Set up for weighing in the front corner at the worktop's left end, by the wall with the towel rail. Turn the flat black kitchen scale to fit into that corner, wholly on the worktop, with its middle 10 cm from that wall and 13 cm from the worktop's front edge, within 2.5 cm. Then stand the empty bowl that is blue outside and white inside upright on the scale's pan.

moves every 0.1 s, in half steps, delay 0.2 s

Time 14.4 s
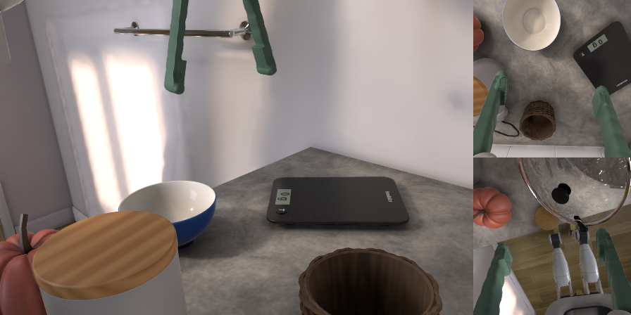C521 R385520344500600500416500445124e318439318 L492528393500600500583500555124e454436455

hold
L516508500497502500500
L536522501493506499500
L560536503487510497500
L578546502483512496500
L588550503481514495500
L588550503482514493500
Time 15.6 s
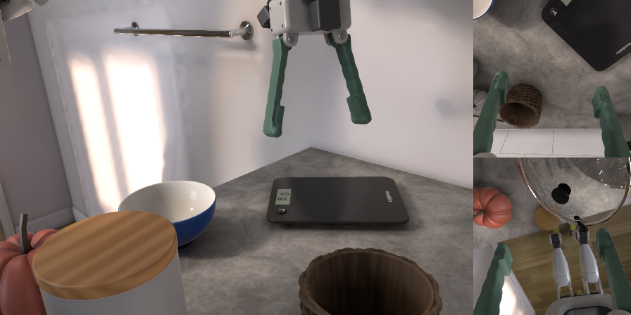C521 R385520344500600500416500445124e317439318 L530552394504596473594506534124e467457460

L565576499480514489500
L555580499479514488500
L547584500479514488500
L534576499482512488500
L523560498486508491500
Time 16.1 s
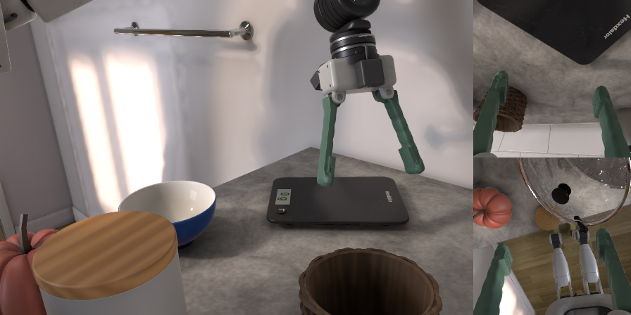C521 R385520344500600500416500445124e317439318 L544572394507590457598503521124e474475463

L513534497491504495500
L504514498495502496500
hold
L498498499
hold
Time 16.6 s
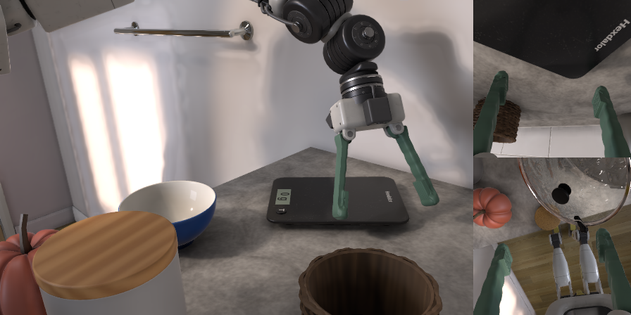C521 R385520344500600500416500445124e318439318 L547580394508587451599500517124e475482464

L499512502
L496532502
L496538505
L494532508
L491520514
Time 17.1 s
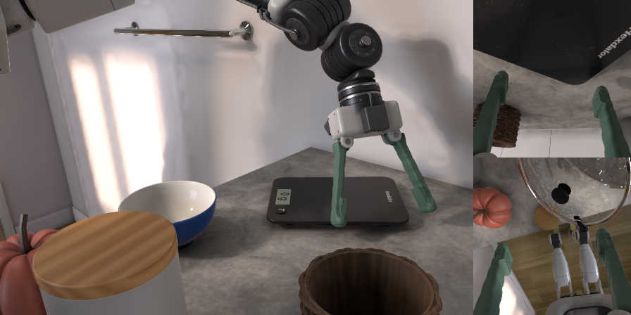C521 R385520344500600500416500445124e318439318 L547586394509587451599500517124e476484464

L488508518
L484502520504504501500
L481502526513512503500
L481504533522518502500
L480504538526522503500
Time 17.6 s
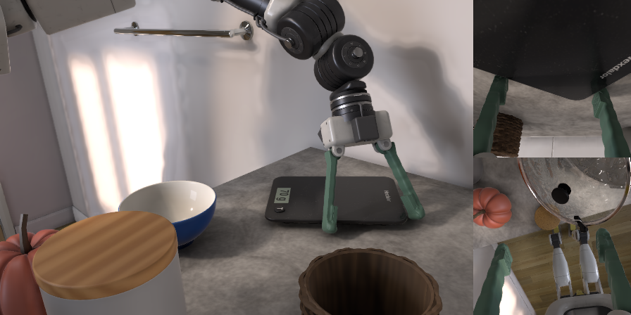C521 R385520344500600500416500445124e318439318 L543588399506589454599500513124e475484466

L479504542527524502500
L480504543528526500500
L482502544530526499500
L484502544528526497500
L486502543527526496500
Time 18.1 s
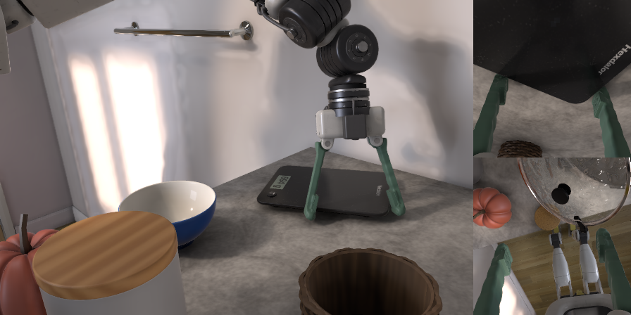C521 R385520344500600500416500445124e318439318 L538589409498597477600500492124e475476455

L486502543525526495500
L487500544522526495500
L488500547518526497500
L489498545510528498500
L488500547503528500500
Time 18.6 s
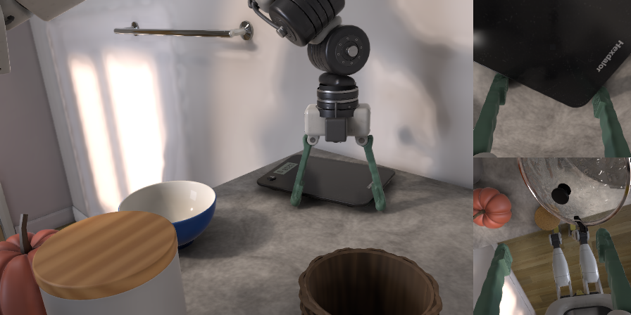C521 R385520344500600500416500445124e318439318 L534589421500600498595500469124e473469448

L490500546500526500500
L491500542502524501500
L494498529502516501500e495488506
hold
L500500503
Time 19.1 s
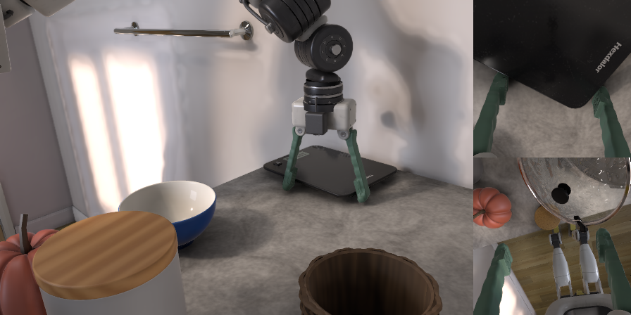C521 R385520344500600500416500445124e318439318 L531589432500600500586500448124e472465454

hold
hold
L499488494
L497470485500502500460
L485452480497506500460
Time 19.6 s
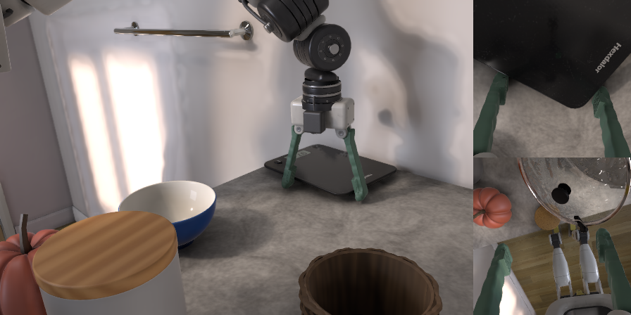C521 R385520344500600500416500445124e318439318 L531588432500600500585500448124e471464454

L468442482493512499460
L456440487488520498460e464442540
L446442497486526499460e457440550
L439448499483530499460e454448563
L437456498481530498500e453458570
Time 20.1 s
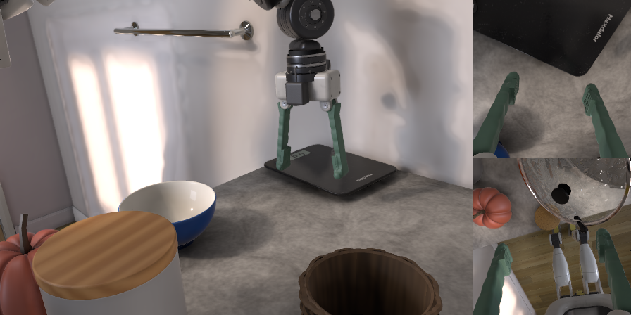C521 R385520344500600500416500445124e318439318 L520572428502599490575492434074e463450462

L433466499483530496500e450466570
L425472500481532495500e447470568
L415478500482532493500
L409484500484530492500
L406492501482528490500
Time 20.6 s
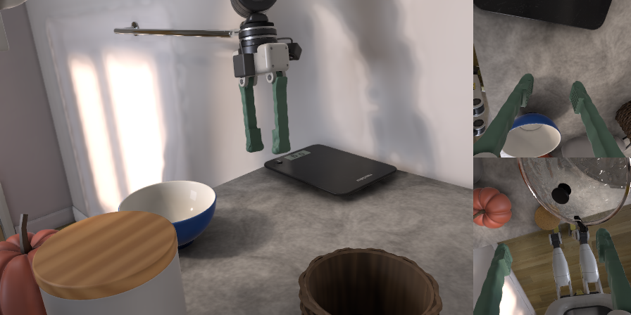C521 R385520344500600500416500445124e318439318 L502564428502597474554477419055e448440482

L406496501482528490500
L408498499482530490500
L408500499483530489500
L414506497483528489500
L430514491483526489500
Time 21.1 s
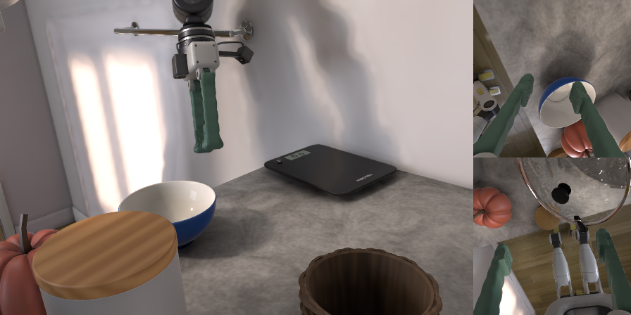C521 R385520344500600500416500445124e318439318 L476563428503591458527458413055e433437497

L453522485486522489500
L477526484488518490500
L493520486491514492500
L498510493
hold
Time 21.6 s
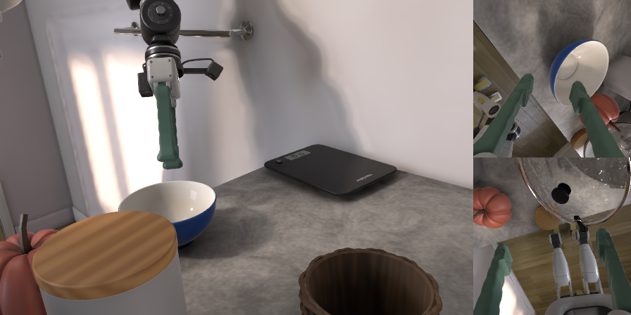C521 R385520344500600500416500445124e317439318 L465568425503584446505446416055e431443505

hold
hold
L503518487
L505538475
L504546470
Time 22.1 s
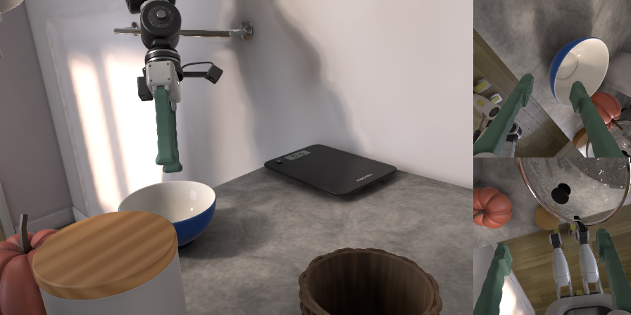C521 R385520344500600500416500445124e317439318 L465569423503584446505446416055e434444505

L503546471
L502538476
L500528482
L500516490
hold
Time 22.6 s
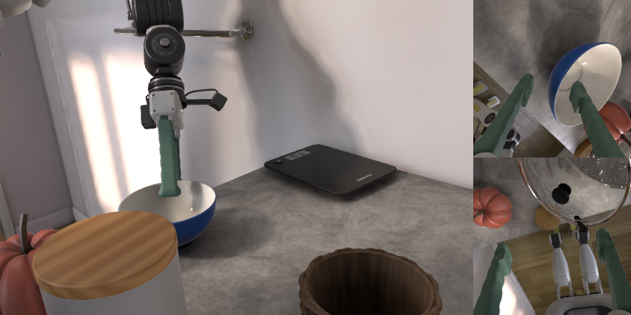C521 R385520344500600500416500445124e317439318 L465581416503584446505446416055e445455503

L500500500
L497498500500500500460
L498498499500500500460
L500500500500500500460
L500502500500500500460
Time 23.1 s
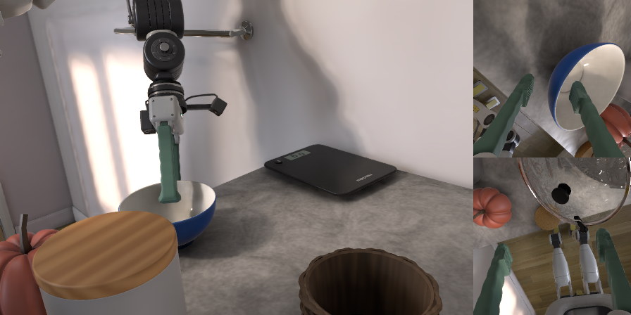C521 R385520344500600500416500445124e318439318 L465581416503584446505446416044e446456503

L500500500500500500469
hold
hold
hold
hold
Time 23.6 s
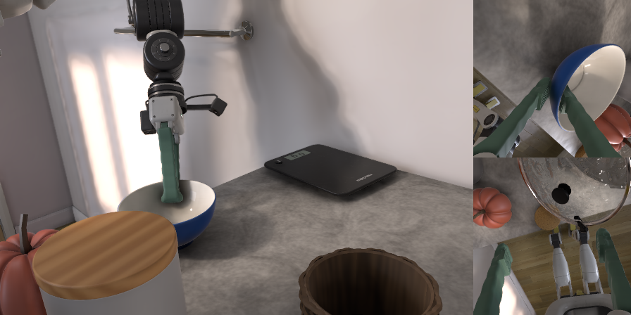C521 R385520344500600500416500445124e318439318 L465581416503584446505446416004e446456503

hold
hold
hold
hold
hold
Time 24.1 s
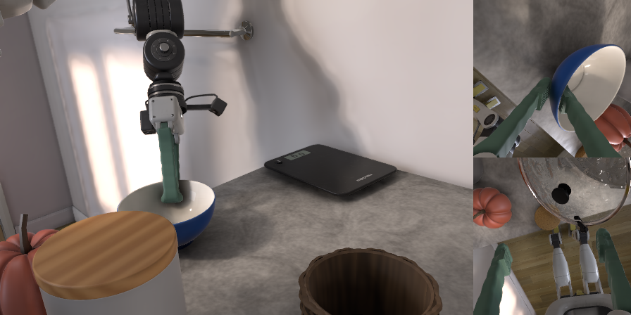C521 R385520344500600500416500445124e318439318 L465581416503584446505446416004e446456503

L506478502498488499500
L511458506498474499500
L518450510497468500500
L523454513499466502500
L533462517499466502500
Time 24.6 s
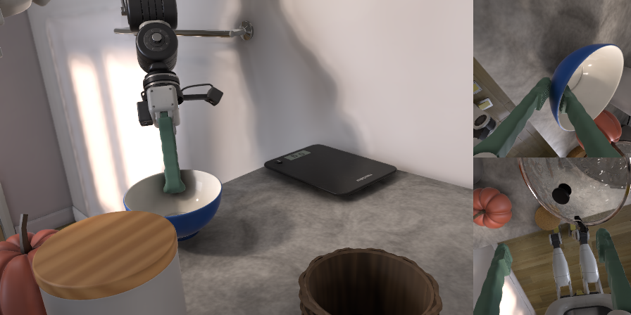C521 R385520344500600500416500445124e318439318 L468574417512584447518446418010e440450504

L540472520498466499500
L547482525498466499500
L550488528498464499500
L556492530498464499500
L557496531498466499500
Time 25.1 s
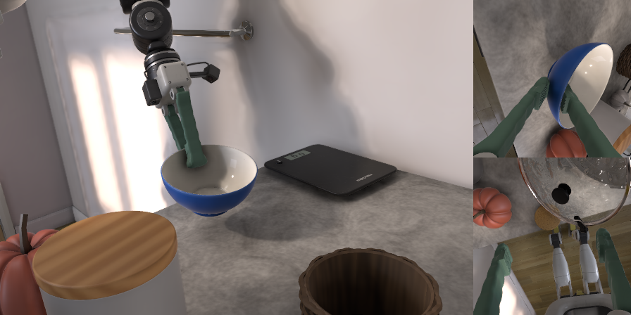C521 R385520344500600500416500445124e318439318 L479568423529584454544446428010e435444503

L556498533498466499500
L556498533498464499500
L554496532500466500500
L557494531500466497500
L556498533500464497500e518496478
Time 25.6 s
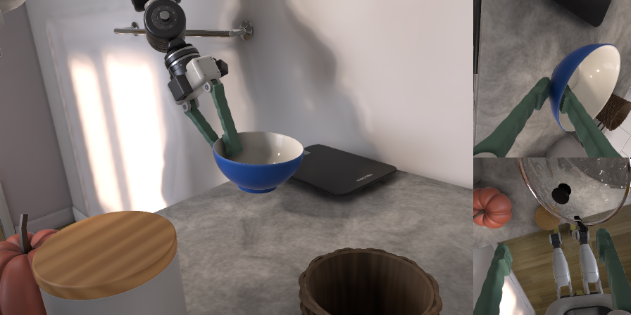C521 R385520344500600500416500445124e317439318 L495567432542584466566446447004e437443500

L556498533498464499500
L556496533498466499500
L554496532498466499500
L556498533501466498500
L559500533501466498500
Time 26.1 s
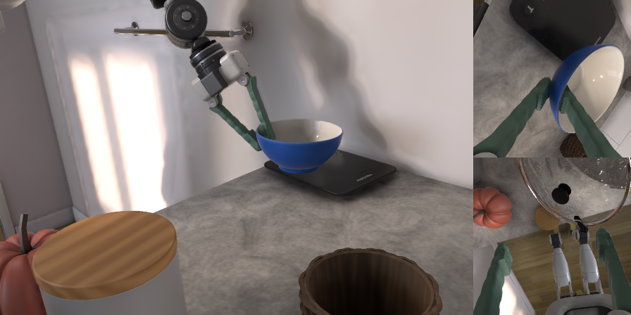C521 R385520344500600500416500445124e318439318 L512567442551584483580446475004e442443495

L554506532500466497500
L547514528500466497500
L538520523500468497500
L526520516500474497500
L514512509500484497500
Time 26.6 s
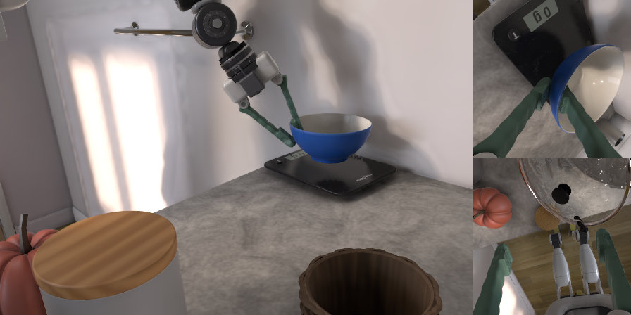C521 R385520344500600500416500445124e318439318 L524571449554584500584446499004e451448489

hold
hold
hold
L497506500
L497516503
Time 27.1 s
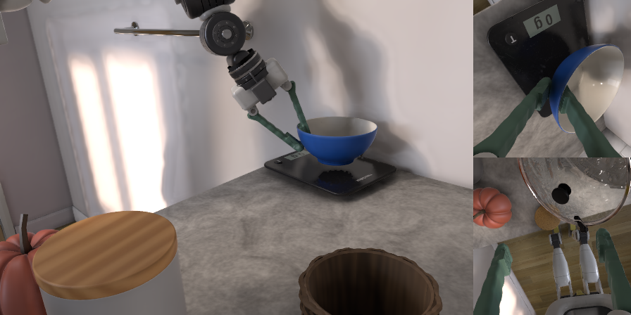C521 R385520344500600500416500445124e318439318 L526572450554584503584446505004e453450487

L496522505
L497520503500500500534
L497512500
L497502500
hold
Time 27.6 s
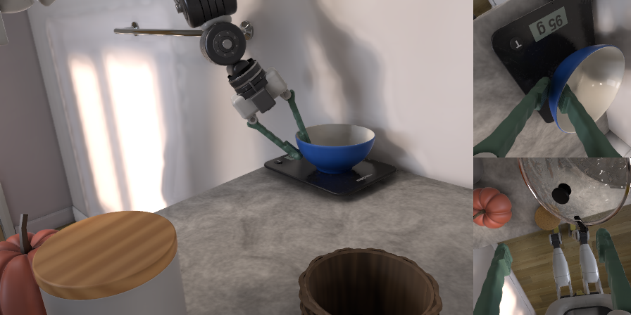C521 R385520344500600500416500445124e318439318 L525577451554584503584446505025e455454488

hold
hold
hold
hold
hold
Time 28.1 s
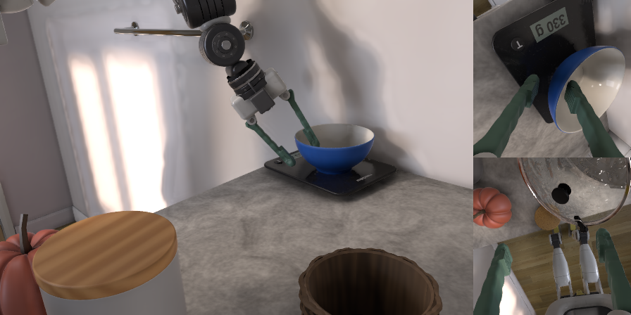C521 R385520344500600500416500445124e318439318 L525577451554584503584446505040e455453488

hold
L500502500
hold
hold
hold
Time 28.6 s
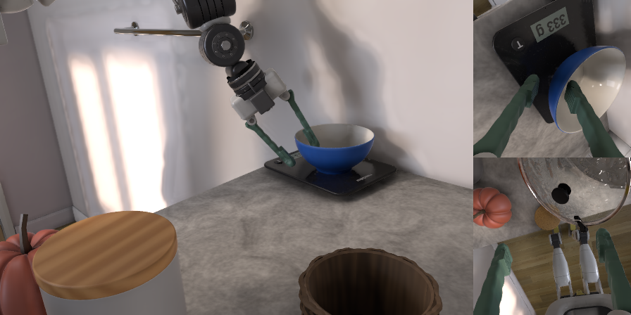C521 R385520344500600500416500445124e318439318 L525577451554584503584446505040e455454488

L490484500500500500515
L478466498
L464446496e465448495
L454434493501500498540e454438493
L448430488500500500535e448438494
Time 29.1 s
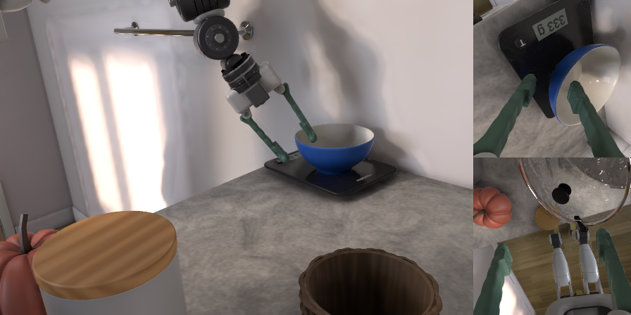C521 R385520344500600500416500445124e318439318 L520568450555584503584445505057e451447488

L444432483e448452509
L446436481e453474529
L447442482e461494538
L459452487e472502534
L472466490e485506524
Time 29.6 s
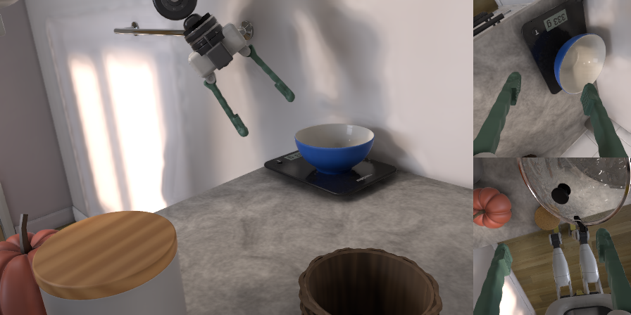C521 R385520344500600500416500445124e318439318 L505551446555584503584445505090e437437492

L485484493e495506512
Le500504503
hold
hold
hold
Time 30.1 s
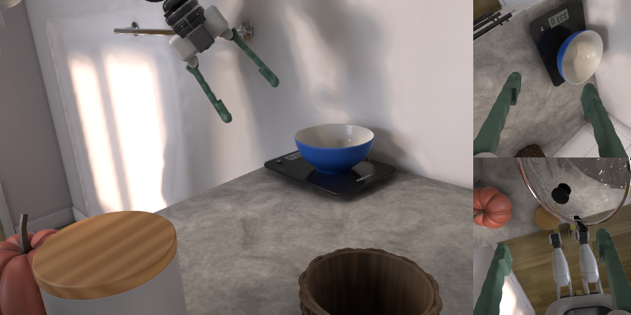C521 R385520344500600500416500445124e318439318 L502548445554584503584446505090e435438496

hold
hold
L500500500
hold
hold
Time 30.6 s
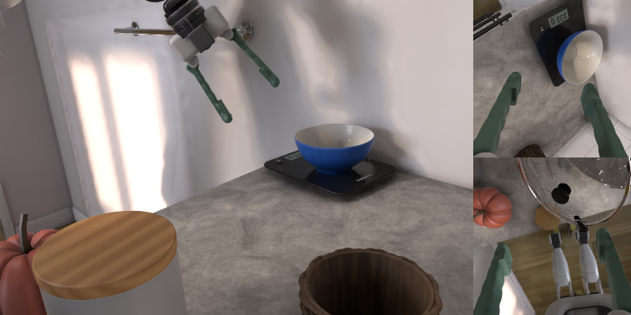C521 R385520344500600500416500445124e318439318 L502548445554584503584446505090e435438496

hold
hold
hold
hold
hold
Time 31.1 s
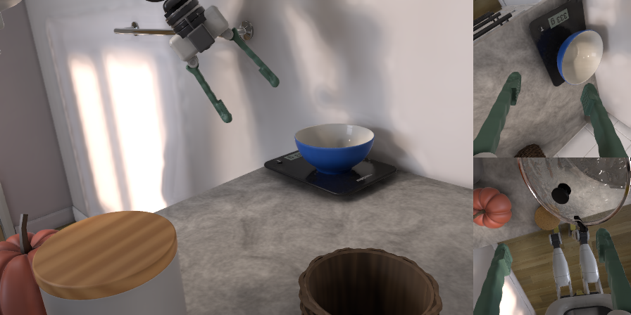C521 R385520344500600500416500445124e318439318 L502548445554584503584446505090e435438496

hold
hold
hold
hold
hold
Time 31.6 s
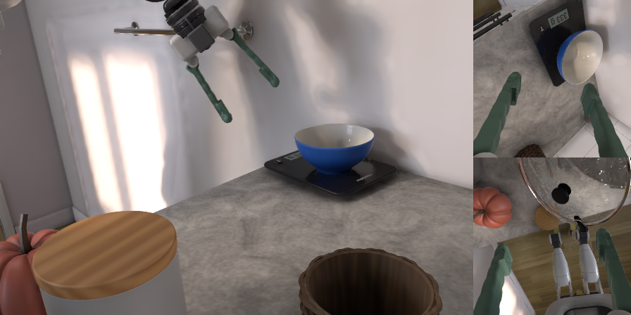C521 R385520344500600500416500445124e318439318 L502548445554584503584446505090e435438496

done
